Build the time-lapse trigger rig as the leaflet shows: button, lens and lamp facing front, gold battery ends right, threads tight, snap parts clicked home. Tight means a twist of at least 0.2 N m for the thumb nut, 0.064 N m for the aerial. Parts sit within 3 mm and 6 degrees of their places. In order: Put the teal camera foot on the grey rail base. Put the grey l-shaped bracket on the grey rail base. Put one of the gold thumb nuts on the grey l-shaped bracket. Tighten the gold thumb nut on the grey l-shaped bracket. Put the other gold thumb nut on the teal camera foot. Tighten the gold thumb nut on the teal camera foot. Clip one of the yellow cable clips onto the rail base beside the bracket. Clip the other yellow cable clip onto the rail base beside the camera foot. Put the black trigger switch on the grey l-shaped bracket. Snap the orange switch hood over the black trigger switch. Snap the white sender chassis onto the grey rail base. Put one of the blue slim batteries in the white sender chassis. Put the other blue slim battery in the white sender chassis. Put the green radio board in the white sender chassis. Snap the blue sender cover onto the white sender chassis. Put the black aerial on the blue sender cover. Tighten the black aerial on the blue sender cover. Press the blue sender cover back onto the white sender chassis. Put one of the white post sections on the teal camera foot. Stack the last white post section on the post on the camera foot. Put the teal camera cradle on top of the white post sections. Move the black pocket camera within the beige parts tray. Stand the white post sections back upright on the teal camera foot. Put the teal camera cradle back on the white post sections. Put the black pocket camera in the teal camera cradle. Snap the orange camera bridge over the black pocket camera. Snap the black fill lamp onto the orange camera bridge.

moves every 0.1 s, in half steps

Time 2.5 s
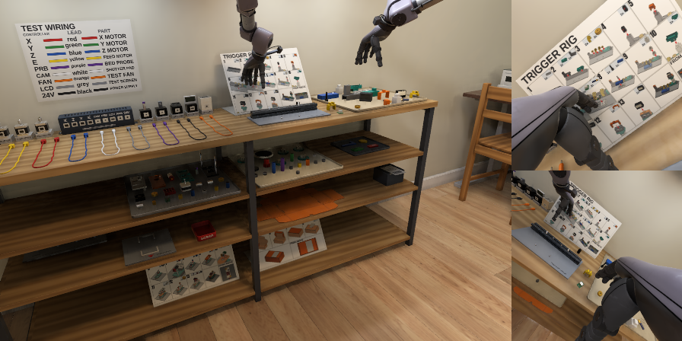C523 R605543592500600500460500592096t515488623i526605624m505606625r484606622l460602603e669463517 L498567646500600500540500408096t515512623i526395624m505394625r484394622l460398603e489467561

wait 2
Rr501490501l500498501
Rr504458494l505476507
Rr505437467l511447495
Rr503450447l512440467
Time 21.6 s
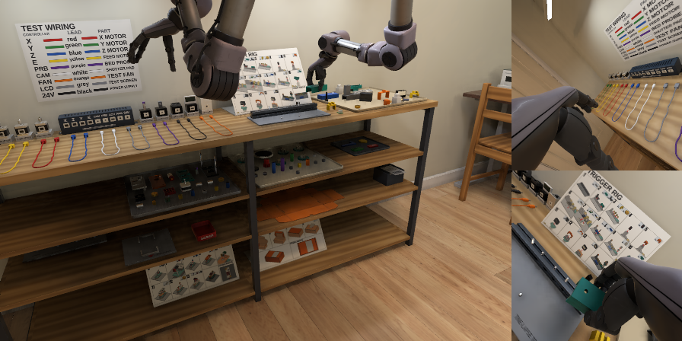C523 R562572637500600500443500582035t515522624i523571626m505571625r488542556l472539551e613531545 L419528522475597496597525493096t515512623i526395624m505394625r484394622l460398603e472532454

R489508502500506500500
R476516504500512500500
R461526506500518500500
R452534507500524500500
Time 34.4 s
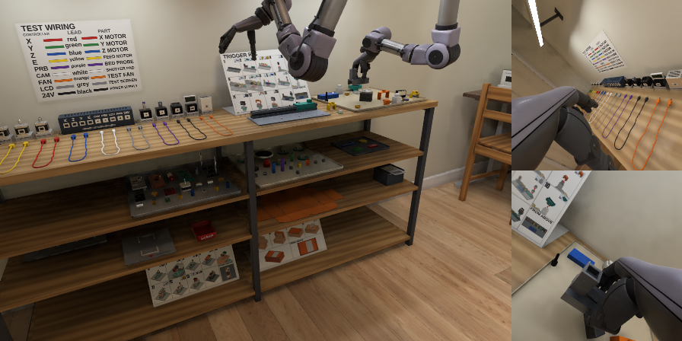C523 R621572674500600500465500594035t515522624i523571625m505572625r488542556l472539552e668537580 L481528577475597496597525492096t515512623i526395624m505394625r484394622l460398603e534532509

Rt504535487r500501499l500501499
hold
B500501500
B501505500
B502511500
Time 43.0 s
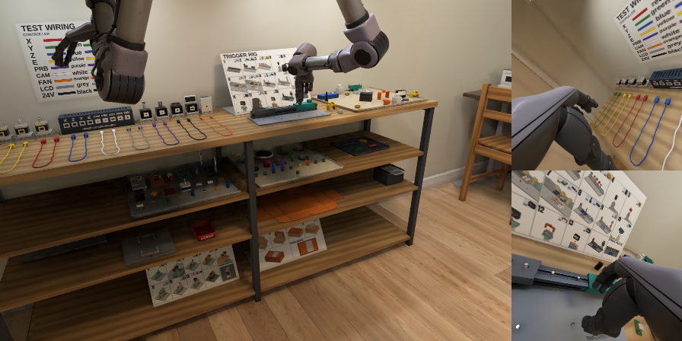C523 R545582622499600500514501599049t515514624i523579626m505579625r489540566l473538559e584526528 L363528524475597496597525493096t515512623i526395624m505394625r484394622l460398603e416532457

R607506512498538499500
R604508515501536498500
R606508521501538498500
R604506527499538497500
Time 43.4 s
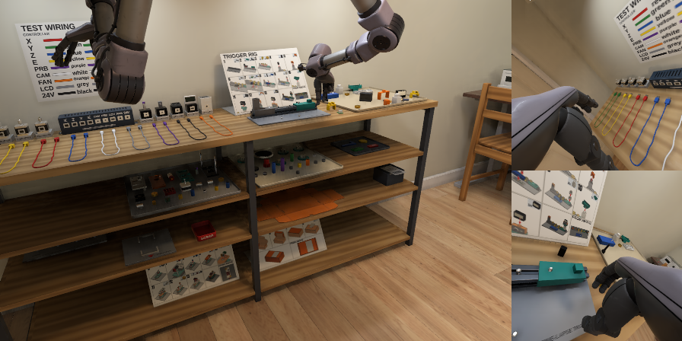C523 R568584626499600499541501591049t515514624i523579626m505579625r489540566l473538559e597515533 L363528524475597496597525493096t515512623i526395624m505394625r484394622l460398603e416532457

R603506533499538497500
R598506537501536498500
R598506540501536498500
R599504543501536498500
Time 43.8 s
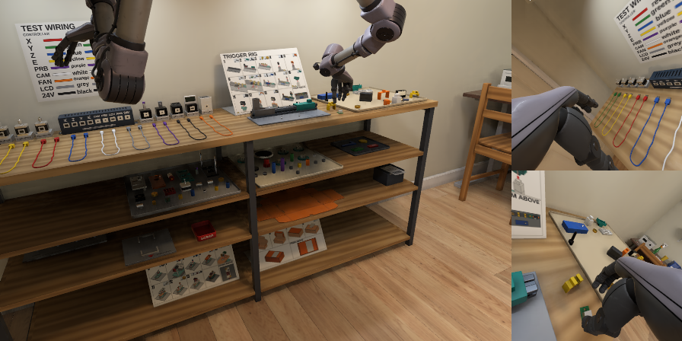C523 R587585633499600500561501579049t515514624i523579626m505579625r489540566l473538559e601508541 L363528524475597496597525493096t515512623i526395624m505394625r484394622l460398603e416532457

R598506544499536497500
R593506541499536497500
R583506537501532498500
R565510528501524498500
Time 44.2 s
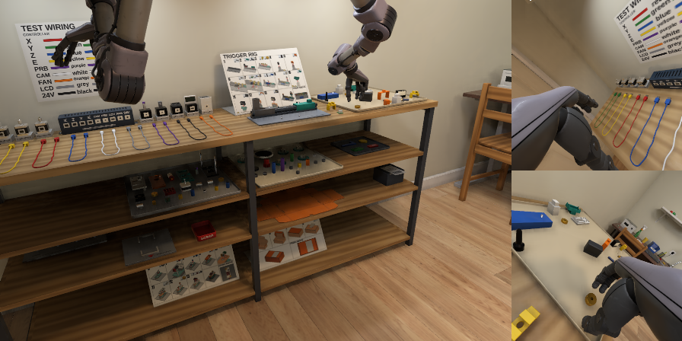C523 R609587643500600500581500559049t515514624i523579626m505579625r489540566l473538559e597508550 L363528525475597496597525493096t515512623i526395624m505394625r484394622l460398603e416532457

R539514518499514497500
R515512507499506497500
R502504501501502498500
hold
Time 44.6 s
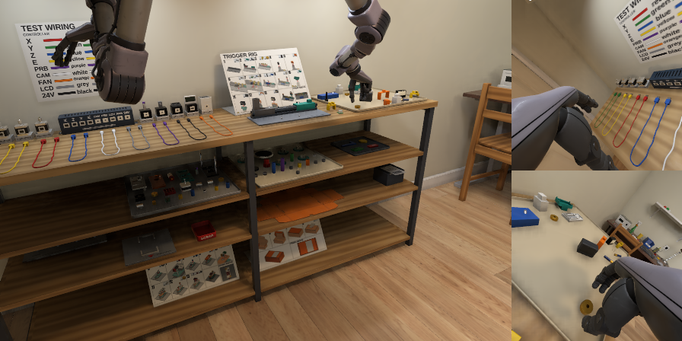C523 R612588644500600500583500555049t515514624i523579626m505579625r489540566l473538559e593510553 L363528524475597496597525493096t515512623i526395624m505394625r484394622l460398603e416532457

hold
R500518500500496500500t500502500i500497499m500498500
R503534499500494500500t500501500i500498499m500499500
R501538498t500509499i500495499m500496499r500500499l500500499
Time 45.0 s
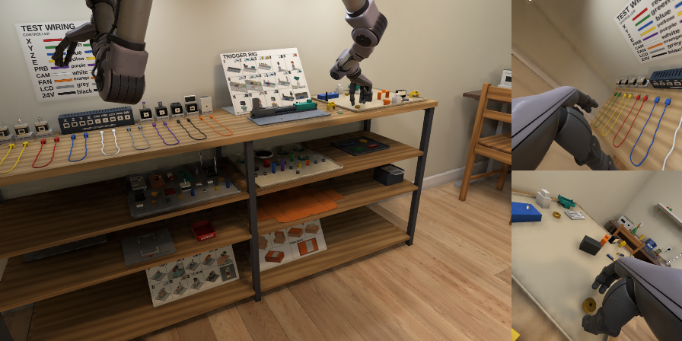C523 R613593644500600500582500557046t515516624i523576625m505578625r489540566l473538559e590512553 L363528524475597496597525493096t515512623i526395624m505394625r484394622l460398603e416532457

R500532500t500501500i500499500m500499500r500500501l500499500
R499518502t500502500m500498500r500500501
Rt501510499i500495500m500494499r500500499l500500499
Rt501512498r500500497l500500497
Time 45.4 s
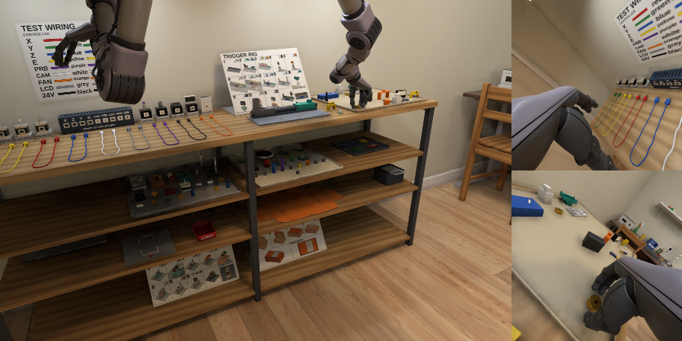C523 R612596644500600500582500557034t515524624i523572625m505573624r489540565l473537559e586515554 L363528525475597496597525493096t515512623i526395624m505394625r484394622l460398603e416532457

R501502498t500498500i500501500m500501500r500499500l500500501
Rt499496501i500501500m500501501r500500501l500500502
R501500498500502500500t499499501i500497500m500497501r500500502
R500500500499506502500t500506501i499492501m500492501
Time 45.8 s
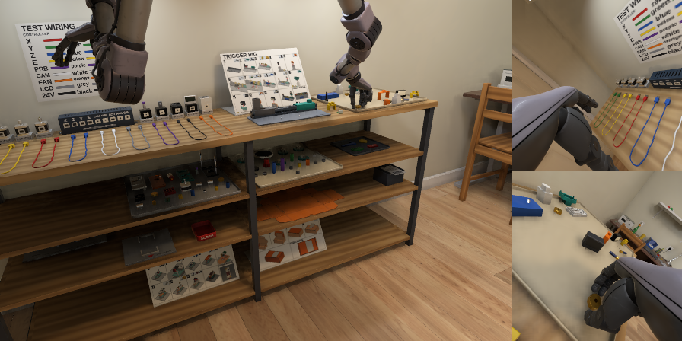C523 R613596644500600500583500556031t515524624i523570625m505571625r489540566l473537560e586515554 L363528525475597496597525493096t515512623i526395624m505394625r484394622l460398603e416532457

Rt500510500i499490500m500490500
R500502500t500502500i500498500m500498500
Rt501509498i500496499m500495498r500500499l500500499
Rt501516495i499493498m500492497r500500497l500500497
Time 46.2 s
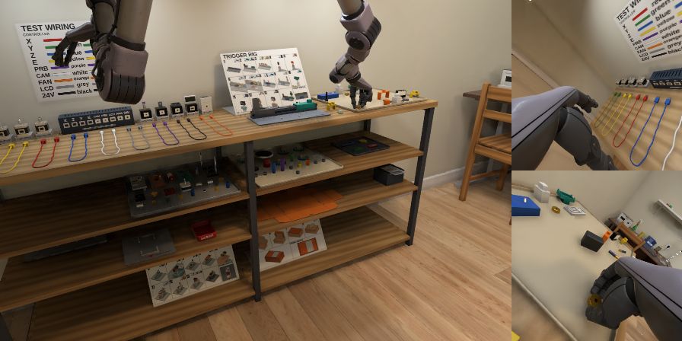C523 R613596644500600500583500555021t515529624i522565625m505565625r489540566l473537560e586515555 L363528525475597496597525493096t515512623i526395624m505394625r484394622l460398603e416532457

Rt502521493i499490497m500490496
R498498499t501519494i499490497m500490496r500500497l500500497
R498482499i499489497m500489496r500500497l500500498
R497464498500498500500r500500497l500500498
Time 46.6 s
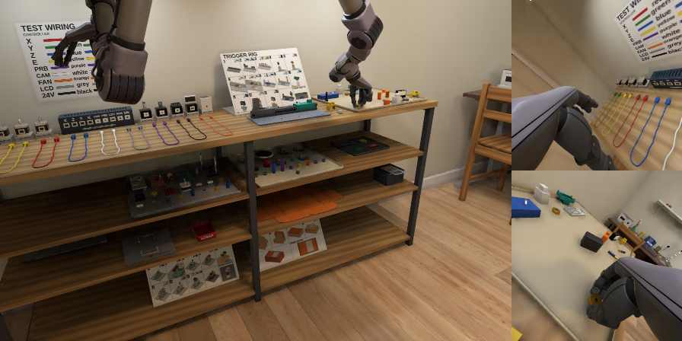C523 R612593644500600500583500555018t515531624i522564625m505564625r489540562l473538556e587514554 L363528524475597496597525493096t515512623i526395624m505394625r484394622l460398603e416532457

R483464489501488498500r500500497l500500498
R463478476500478500500m500490496r500501497l500500498
R445488464499468502500
R438490460499464502500t502519493r500501498l500501498
